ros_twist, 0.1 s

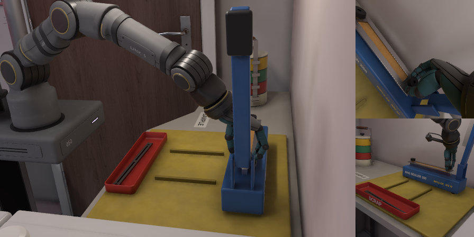R 657 -133 113, -2 -1 -100, 98 17 -2, 26, tips 13 20 104, 18 61 105, 3 58 105. Base. Camera 716 -824 491, -26 89 -39, 97 25 -7

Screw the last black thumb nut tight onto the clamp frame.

twist: {linear: {x: 0.003, y: 0.004, z: -0.003}, angular: {x: -0.02, y: -0.05, z: -0.71}}
gripper: {position: 0.010}
thumb: {thumb_x: 0.010, thumb_y: 0.078, thumb_z: -0.019}
index: {index_x: 0.000, index_y: -0.055, index_z: -0.010}
middle: {middle_x: -0.009, middle_y: -0.027, middle_z: -0.010}
cmd_vel: {linear: {x: 0.000, y: 0.000}, angular: {z: 0.00}}
